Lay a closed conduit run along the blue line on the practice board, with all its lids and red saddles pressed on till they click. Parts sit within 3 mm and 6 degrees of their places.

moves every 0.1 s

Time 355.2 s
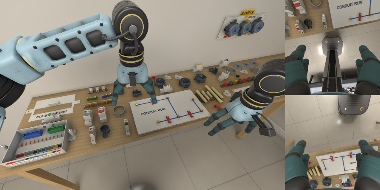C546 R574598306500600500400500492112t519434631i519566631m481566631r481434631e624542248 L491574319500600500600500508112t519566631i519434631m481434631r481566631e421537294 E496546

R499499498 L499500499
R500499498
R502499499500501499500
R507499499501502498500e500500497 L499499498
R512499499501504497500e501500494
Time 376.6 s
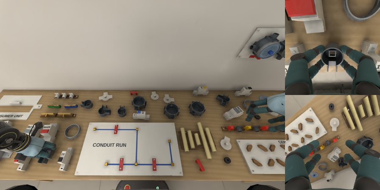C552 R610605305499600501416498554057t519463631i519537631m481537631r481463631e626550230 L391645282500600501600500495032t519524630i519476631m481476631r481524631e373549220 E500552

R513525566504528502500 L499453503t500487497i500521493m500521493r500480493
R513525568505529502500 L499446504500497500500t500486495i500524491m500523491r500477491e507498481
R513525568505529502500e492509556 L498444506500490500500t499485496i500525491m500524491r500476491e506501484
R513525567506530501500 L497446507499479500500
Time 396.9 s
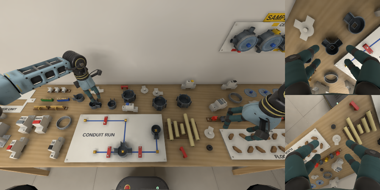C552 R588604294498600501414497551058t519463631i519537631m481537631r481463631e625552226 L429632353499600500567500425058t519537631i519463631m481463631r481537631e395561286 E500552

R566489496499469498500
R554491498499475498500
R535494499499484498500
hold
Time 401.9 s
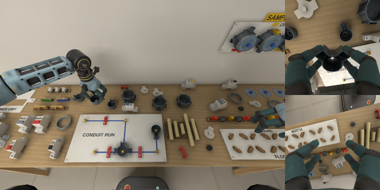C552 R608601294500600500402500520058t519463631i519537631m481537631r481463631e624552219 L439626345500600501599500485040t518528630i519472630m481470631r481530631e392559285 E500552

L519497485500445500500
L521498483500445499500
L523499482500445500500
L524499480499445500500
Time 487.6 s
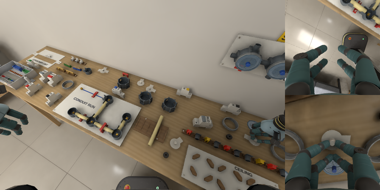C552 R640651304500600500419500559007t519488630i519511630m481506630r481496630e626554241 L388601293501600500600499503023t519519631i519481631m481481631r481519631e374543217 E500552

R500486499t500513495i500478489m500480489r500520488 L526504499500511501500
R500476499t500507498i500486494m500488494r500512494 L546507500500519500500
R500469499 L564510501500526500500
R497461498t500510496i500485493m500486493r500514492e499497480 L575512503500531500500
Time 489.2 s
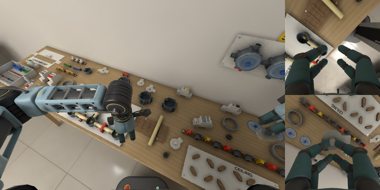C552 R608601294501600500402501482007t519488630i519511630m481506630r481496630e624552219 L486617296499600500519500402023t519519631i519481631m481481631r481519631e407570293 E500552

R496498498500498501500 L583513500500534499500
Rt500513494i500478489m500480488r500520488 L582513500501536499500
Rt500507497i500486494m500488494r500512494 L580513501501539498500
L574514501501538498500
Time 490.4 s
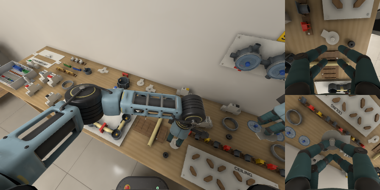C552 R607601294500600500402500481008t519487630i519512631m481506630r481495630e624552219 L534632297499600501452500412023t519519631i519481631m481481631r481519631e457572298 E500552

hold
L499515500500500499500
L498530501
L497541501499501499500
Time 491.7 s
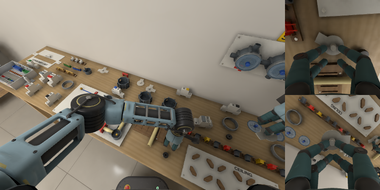C552 R607601294500600500402500481008t519487630i519512631m481506630r481495630e624552219 L533651298501600500452501412023t519519631i519481631m481481631r481519631e458580295 E500552

hold
L499499498i500505500m500506500r500495500
Lt500495500i500505500m500506500r500495500
Li500505500m500506500r500495500
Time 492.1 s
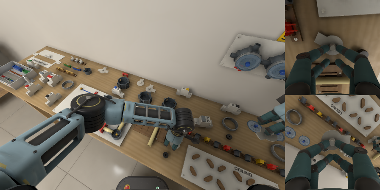C552 R607601294500600500402500481008t519487630i519512631m481506630r481495630e624552219 L533651297501600500452501412012t519514631i519486631m481487632r481514631e458580295 E500552

Lt499500500i500501500m500506500r500495500
Lt500501500m500506500r500495500
Lm500505500r500495500
Lr500495500
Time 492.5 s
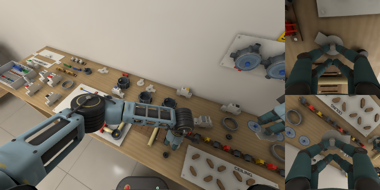C552 R607601294500600500402500481008t519487630i519512631m481506630r481495630e624552219 L533651297501600500452501412012t518515631i519486632m481494632r481508631e458580295 E500552

Lt500492497i500512495m500510494r500490495
Lt500487494i500519491m500518489r500483490
Lt500490496i500516494m500515492r500487493
L499498499i500515494
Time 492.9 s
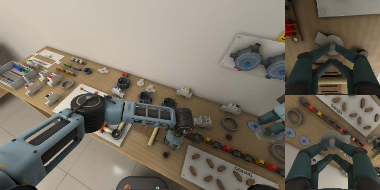C552 R607601294500600500402500481008t519487630i519512631m481506630r481495630e624552219 L533651297501600500452501412008t519512630i519488631m481495631r481506630e458580295 E500552

L499490499
L499480499t500490496i500516493m500515492r500486493e498496502
L498470499i500517493
L496462500i500517492m500516491r500485492
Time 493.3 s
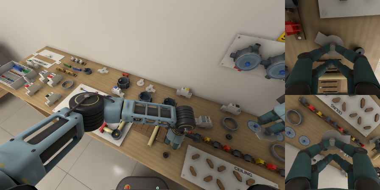C552 R607601294500600500402500481008t519487630i519512631m481506630r481495630e623552219 L533646297501600500452501412008t519512630i519488631m481495631r481506630e457578296 E500552

L489454502t500488495i500520490m500519489r500482490
R497500500500499500500 L481448505500499500500t500485494i500523488m500522487r500480488
R483502503500497500500 L470451508499493500500t500484493i500526486m500524485r500477486
R466505508500493500500e503502520 L462460511499485500500t500482491i500528483m500527482r500474483
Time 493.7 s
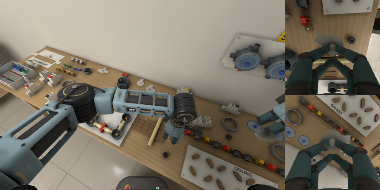C552 R606601294500600500402500480008t519487630i519512631m481506630r481495630e623552220 L528630299502600500454501411007t519512630i519488631m481496630r481506630e450572300 E500552

R447508513500490500500e506501534 L452471514499472501500t500481490i500530481m500528480r500473481
R434510516500487500500e506500547 L444479517500460501500i500530482r500473482
R426512518500485500500t500509497i500484493m500486493r500514493 L435484520500455501500
R423513518500485500500t500512495i500481491m500483491r500517490 L428486522500454501500
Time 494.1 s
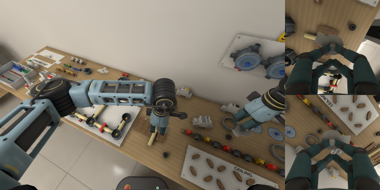C552 R586605300500600500406500467008t519487630i519511631m481506630r481495630e626551234 L511621304502600501490501400007t519511630i519489631m481496630r481506630e434570301 E500552

R422513518500485500500t500514494i500478489m500480489r500520488 L423487523500455500500
R422513518500485501500t500516493i500476487m500478487r500523486 L421487523500456500500
R422513518501484501500t500517492i500473484m500475484r500525483 L420488523499456501500
R422513519501484501500t500519491i500471482m500473482r500527481e466502579 L420487523499456501500
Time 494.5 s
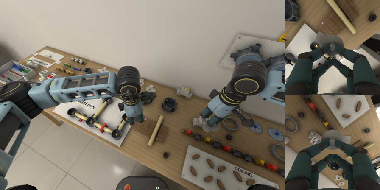C552 R561609306501600499413500451007t519488630i519511630m481506630r481496630e622551260 L486617312502600501540500408007t519511630i519489631m481496630r481506630e411568295 E500552

R422513519501484501500e457502576 L420487523499456501500
R422513519501485501500e449503571 L420487523500456501500
R422513519500485501500e443507564 L420488523500456501500
R422513519500485501500e437509557 L421488523500456501500
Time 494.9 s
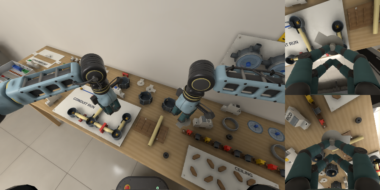C552 R536614312501600499423500436007t519488630i519511630m481506630r481496630e606552284 L460613320501600501580500439007t519511630i519489631m481496630r481506630e392564283 E500552

R422513519501484501500e433508549 L421487523500457501500
R422513518501484501500e430508541 L421487523500457501500
R422513519501484501500e427510533 L422486523500457501500
R423513519501484501500e426510525 L422487523500457501500
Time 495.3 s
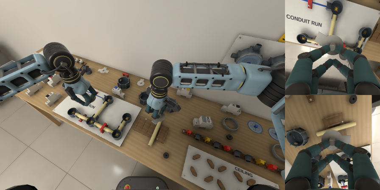C552 R513618318501600499434500425007t519488630i519511630m481506630r481496630e583555300 L437609327500600501598500479007t519511630i519489631m481496630r481506630e382560271 E500552

R424514519501482502500e423510518 L422487523500457501500
R426516518501480502500 L423486523500457501500
R432520517501483501500 L424486523500457501500
R442526514501489501500 L426487522501458501500
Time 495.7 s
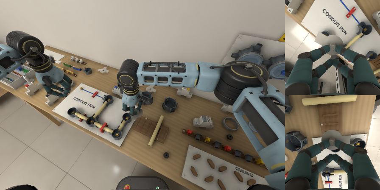C552 R485623325501600499453499412007t519488630i519511630m481506630r481496630e558558304 L408604336500600500594500535007t519511630i519489631m481496630r481506630e379557266 E500552

R458532510 L435488519501463501500
R473534507 L448490515501470501500
R487525504502499501500 L469493509500481501500
R496514502 L486496504
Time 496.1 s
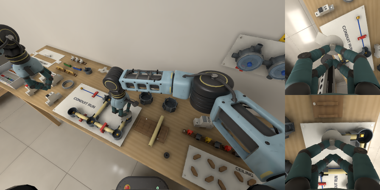C552 R474634328501600499457500410007t519488630i519511630m481506630r481496630e544564301 L389601342500600500575500567007t519511630i519489631m481496630r481506630e380556266 E500552

hold
Rt500513494i500478488m500480488r500520488
Rt500507497i500486494m500488494r500512494 Li501530482
R501499499500500501500 L501500499
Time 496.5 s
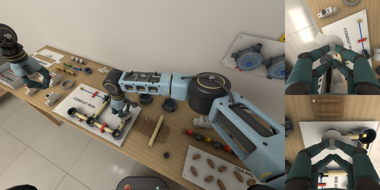C552 R473635329501600500458500409008t519487630i519511630m481506630r481496630e543565301 L387600342499600500573501569007t519511630i519489631m481496630r481506630e379556267 E500552

Li501530482
Li501530482
Li501530482
Li501530482
R503500498 L503498499i501530482
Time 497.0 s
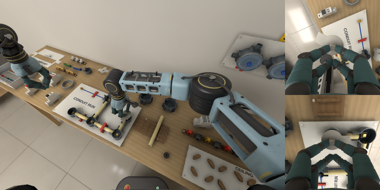C552 R473635329500600500458500409008t519487630i519511631m481506630r481496630e543565301 L387601342499600500573501568007t519511630i519489631m481496630r481506630e379556267 E500552

Li501530481
R503500499 Lt500482491i501530481
Li501530481
Li501530482
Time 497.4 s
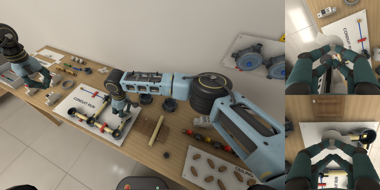C552 R473635329500600500458500409008t519487630i519511631m481506630r481496630e544565301 L388600342499600500573501568007t519512630i519489631m481496630r481506630e379556267 E500552

Li501530482
Li501530481
R501500499500500499500 Li501530481
R499505499499499497500 Li501530481
R498509499499499496500 Li501530481
R498511499 Li502530481
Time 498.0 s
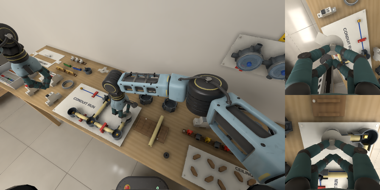C552 R473637329503600499458500409008t519487630i519511631m481506630r481496630e541566301 L388600342499600500573501568007t519512630i519489631m481496630r481506630e379556267 E500552

R499511498 Li502530481
R501510498 Li502530481
R502509498 Li502530481
R502506499 Li502530481
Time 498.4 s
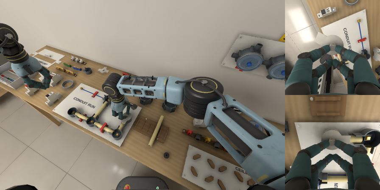C552 R473641328504600499458500409008t519487630i519511631m481506630r481496630e540568300 L388600342499600500573501568007t519512630i519489631m481496630r481506630e380556267 E500552

Li502530481
Li502531481
Li502531481
Li502531481
Li502530481
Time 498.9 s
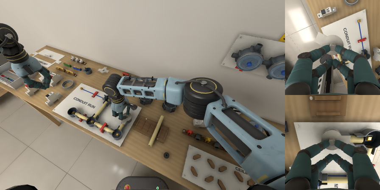C552 R473641328504600499459501409008t519487630i519511631m481506630r481496630e540568300 L388600342499600500573501568007t519512630i519489631m481496630r481506630e380556267 E500552

R501501499 Li502531481
R501505499 Li502531481
R501507499 Li502531481
R501510499t500510497i501484493m500485493r500515492 Li502531481
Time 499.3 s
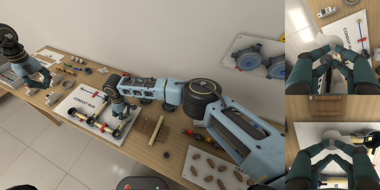C552 R473642329504600499459501409008t519487630i519511630m481506630r481496630e539568300 L388600343499600500573501568007t519512630i519489631m481496630r481506630e379556267 E500552

R501511499t500513495i501481491m500482490r500518490 Li502531481
R501512499t500515494i500479489m500479488r500521488 Li502531481
Rt500517492i500476487m500477486r500523485 Li502531481
Rt500519492i500473485m500474484r500526483 Li502531481
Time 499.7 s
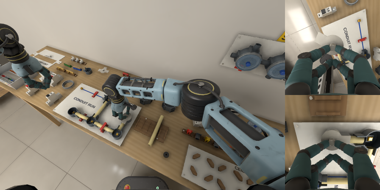C552 R472642330505600499459501409007t519487630i519510629m481506630r481496630e538569300 L388600343499600500573501568007t519512630i519489631m481496630r481506630e379556268 E500552

R501509499t500520491i500472484m500472482r500527481e500501499 Li502531481
R501506499 Li502531481
R501503499m500473482 Li502531481
R501500499 Li502531481
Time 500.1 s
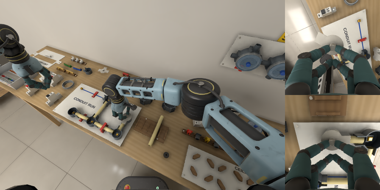C552 R472643329505600499459501409007t519487630i519510629m481506630r481496630e538568300 L388601343499600500573501568007t519512630i519489631m481496630r481506630e380556268 E500552

R501499499 Li502531481
Li502531481
Li502531481
Li502531481
Rt500515493i500476487m500477486r500522486 Li502531481
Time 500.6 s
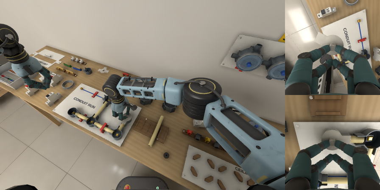C552 R473642329504600499459501409007t519488630i519511630m481506630r481496630e539568299 L388601342499600500573501568007t519512630i519489631m481496630r481506630e380556267 E500552

Rt500509497i500484494m500486493r500514493 Li502531481
Rt500505498i500491496m500492496r500508496 L502501498500497500500i502531481
R502499498t500502499i500498499m500498499r500502499 L504504498500487500500i502531481
Rt500499500i500501500m500501500r500499500 L506508498500475500500i502531481
R501499499t500497500i500503500m500503500r500497500 L508512497501463500500i502531481
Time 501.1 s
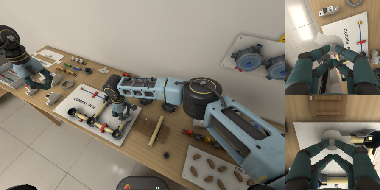C552 R473642329504600499459501409009t519486630i519512630m481507630r481495631e539568300 L388602342499600500567501574007t519512630i519489631m481496630r481506630e380556267 E500552

R501496499t500495500i500506500m500508500r500492500 L510515497501454500500i502531481
R501488499t500493500i500508500m500509500r500489500 L510516496500449500500i502531481
R502477498t500497500i500504500m500508500r500490500 L510517496500447500500i502531481
R506467498r500493500 L510516497500447500500i502531481
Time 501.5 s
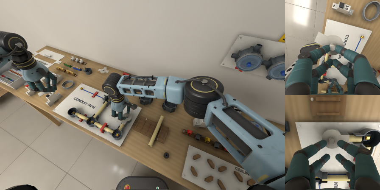C552 R473639329504600499458501409023t519480630i519519630m481516631r481485631e540567300 L392608342499600500514500599007t519512630i519489631m481496630r481506630e379558266 E500552

R513461496m500503500 L510516497500447500500i502531481
R528460492t500501501i500500501 L510516497500446500500i503531481
R543463488500501500500e549478510 L510515497500446500500i503531481
R559469484500504500500 L510515497500446500500i503531481
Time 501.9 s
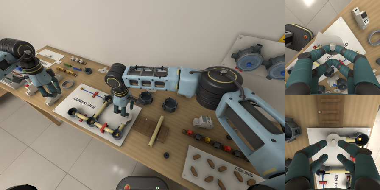C552 R478628327503600499458501409022t519481631i519519631m481519631r481481631e551560303 L394613341499600499460500592007t519512630i519489631m481496630r481506630e380560266 E500552

R570476481500506500500 L509514497500447500500i503531481
R577481478499507501500 L508513497501447500500i503531481
R579484477499506500500 L507513497501447500500i503531481
R580486477499506500500e577489475 L506513497501446500500i503531481
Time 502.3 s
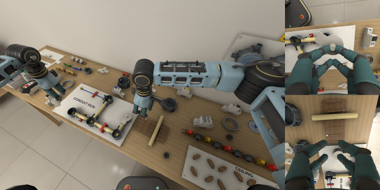C552 R504619321502600500452501412022t519481631i519519631m481519631r481481631e577555302 L397618340500600499411500545007t519512630i519489631m481496630r481506630e379562265 E500552

R579486477499506500500 L506516497500450500500i503531481
R579486478499506500500 L509523497500460500500i503531481
R579487477499505500500 L511532496500473500500i503531481e504507505
R580487478499505499500 L510538497i503531481
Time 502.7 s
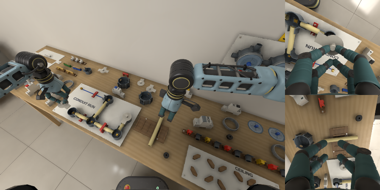C552 R530614314501600500447501416022t519481631i519519631m481519631r481481631e601552289 L399626340500600499400500497007t519512630i519489631m481496630r481506630e380564266 E500552

R580487477499505499500 L507537497500494500500i503531481
R579486477499506499500 L504525497i503531481
R579486477499506500500 Li503531481
R579486477499506500500 Li503531481
